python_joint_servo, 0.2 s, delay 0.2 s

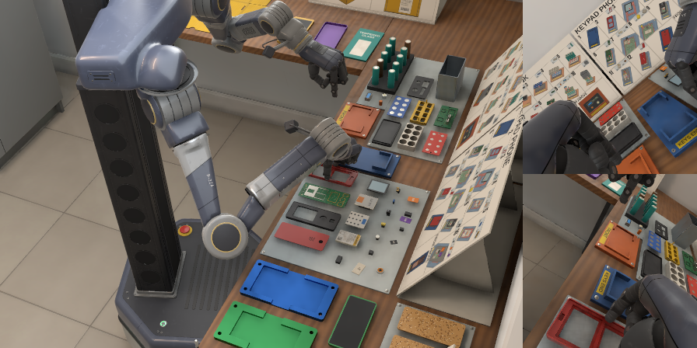R joints 51 45 -75 103 70 -80 -26, 410 -79 794, -13 6 -99, 37 93 1, 21, tips 15 22 124, 15 71 125, 6 44 65, -10 41 58, -21 40 53. L joints 77 38 -94 136 28 -70 19, 409 116 876, 28 -14 -95, -85 42 -32, 0, tips 21 -44 80, 17 -48 125, 6 -44 74, -10 -40 66, -22 -38 59. Torso joints 480. Base. Camera 439 -1351 1992, -11 72 -69, 99 10 -6
right.servo_j([0.894, 0.778, -1.313, 1.801, 1.226, -1.393, -0.446])
right.gripper.move(0.021)
right.move_thumb(0.015, 0.022, 0.124)
right.move_index(0.015, 0.071, 0.125)
right.move_middle(0.006, 0.044, 0.065)
right.move_ring(-0.010, 0.041, 0.058)
right.move_little(-0.021, 0.040, 0.053)
left.servo_j([1.351, 0.668, -1.641, 2.370, 0.493, -1.214, 0.336])
left.gripper.move(0.000)
left.move_thumb(0.021, -0.044, 0.080)
left.move_index(0.017, -0.048, 0.125)
left.move_middle(0.006, -0.044, 0.074)
left.move_ring(-0.010, -0.040, 0.066)
left.move_little(-0.022, -0.038, 0.059)
torso.move(0.480)
base.move(0.000, 0.000, 0.000)

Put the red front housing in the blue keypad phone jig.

right.servo_j([0.750, 0.873, -1.222, 1.741, 1.267, -1.396, -0.393])
right.gripper.move(0.006)
right.move_thumb(0.016, 0.031, 0.123)
right.move_index(0.016, 0.062, 0.124)
right.move_middle(0.006, 0.044, 0.063)
right.move_ring(-0.010, 0.041, 0.056)
right.move_little(-0.021, 0.040, 0.051)
left.move_middle(0.006, -0.043, 0.074)
left.move_ring(-0.010, -0.040, 0.067)
